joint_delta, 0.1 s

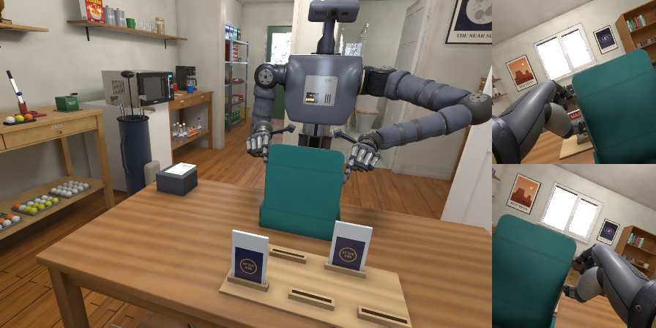R joints -3 7 -14 127 -6 -38 26, 537 -114 203, 71 29 -65, 69 -8 72, 26, tips 15 18 124, 15 74 125, 7 44 74, -10 40 66, -21 39 60. L joints 77 50 -115 126 -31 -69 126, 543 109 201, 69 -33 -65, -70 -4 -72, 26, tips 15 -18 124, 15 -75 125, 7 -44 75, -10 -40 66, -21 -39 60. Torso joints 691. Base. Camera 1274 31 477, -90 -26 -35, -29 96 3

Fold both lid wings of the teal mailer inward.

R511466500503459433571501t503498500i500502500m500500500l501500500 L493490530503573475530502t503503501i500499500m500501500r500500499l500499499 B500500500
